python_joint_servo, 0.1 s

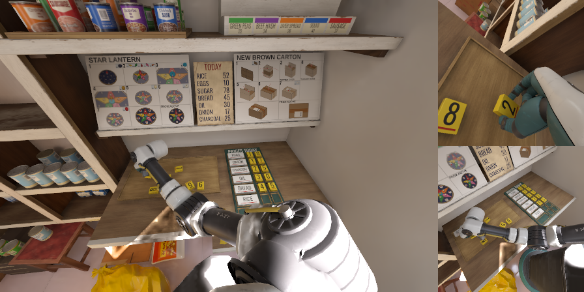R joints 42 -5 64 13 -70 -41, 657 -149 61, 13 -12 -98, 77 64 2, 17, tips 15 24 124, 15 68 125, 7 44 64, -10 41 57, -21 41 52. Torso joints 448. Base. Head -45 40. Camera 53 -63 660, 54 -54 -65, -71 -71 0
arm.servo_j([0.732, -0.080, 1.123, 0.224, -1.226, -0.719])
arm.gripper.move(0.017)
arm.move_thumb(0.015, 0.024, 0.124)
arm.move_index(0.015, 0.068, 0.125)
arm.move_middle(0.007, 0.044, 0.064)
arm.move_ring(-0.010, 0.041, 0.057)
arm.move_little(-0.021, 0.041, 0.052)
torso.move(0.448)
base.move(0.000, 0.000, 0.000)
head.move(-0.785, 0.699)

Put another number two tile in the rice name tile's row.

arm.servo_j([0.662, -0.087, 1.226, 0.094, -1.218, -0.526])
arm.gripper.move(0.002)
arm.move_thumb(0.016, 0.037, 0.121)
arm.move_index(0.016, 0.056, 0.123)
arm.move_middle(0.007, 0.045, 0.063)
arm.move_ring(-0.011, 0.042, 0.056)
